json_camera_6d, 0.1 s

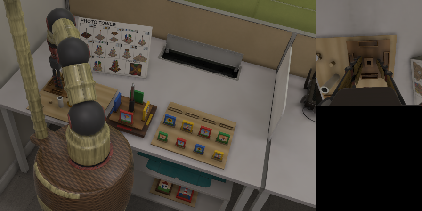R -533 -134 1993, -9 69 72, 31 -67 68, 49. Base. Camera 1454, 9 -68 -73
{"arm": {"position": [-0.533, -0.134, 1.993], "rotation": [-0.948, -0.278, 0.152, 0.305, -0.670, 0.676], "gripper": 0.049}, "base": [0.000, 0.000, 0.000]}

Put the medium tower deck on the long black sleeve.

{"arm": {"position": [-0.534, -0.129, 1.998], "rotation": [-0.948, -0.279, 0.151, 0.305, -0.672, 0.675], "gripper": 0.049}, "base": [0.000, 0.000, 0.000]}
